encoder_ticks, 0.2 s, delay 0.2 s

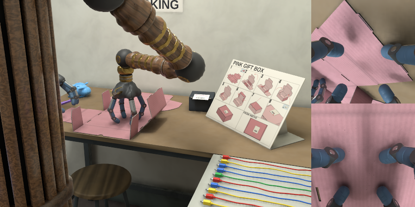R joints 32 52 -94 93 52 -90 18, 617 -39 19, -1 -1 -100, 71 71 -1, 81, tips 0 -53 178, 48 0 177, 0 48 177, -48 0 177. L joints 75 50 -95 94 79 -74 -67, 622 287 43, 5 -53 -85, -8 84 -53, 87, tips 0 52 178, 55 0 179, 0 -54 179, -55 0 179. Torso joints 432. Base. Camera -822 -729 626, 89 34 -32, 35 -94 -1
2408,2645,982,3109,2644,1029,2256,81,0,-53,178,48,0,177,0,48,177,-48,0,177,2896,2620,966,3117,2951,1201,1280,87,0,52,178,55,0,179,0,-54,179,-55,0,179,432,0,0,2048

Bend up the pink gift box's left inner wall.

2411,2638,975,3103,2637,1042,2252,88,0,-54,179,53,0,178,0,54,179,-54,0,179,2895,2620,973,3127,2960,1195,1287,94,0,60,181,55,0,179,0,-54,179,-55,0,178,430,0,0,2048
